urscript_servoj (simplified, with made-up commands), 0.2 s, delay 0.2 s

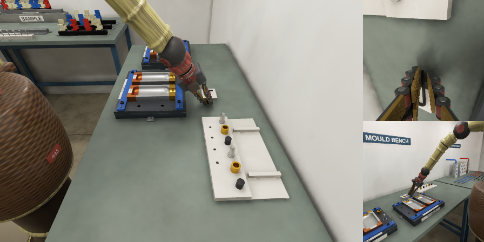R joints -22 11 80 50 59 11 44, 670 306 30, 43 35 -83, -87 -11 -49, 12. Torso joints 320. Camera 629 -334 481, -7 74 -67, 100 9 -1
servoj([-0.3783, 0.1998, 1.4017, 0.8681, 1.0314, 0.1999, 0.7756])
rq_move(232)
set_torso([0.320])

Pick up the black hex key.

servoj([-0.3781, 0.2061, 1.3950, 0.8695, 1.0282, 0.1998, 0.7782])
rq_move(255)
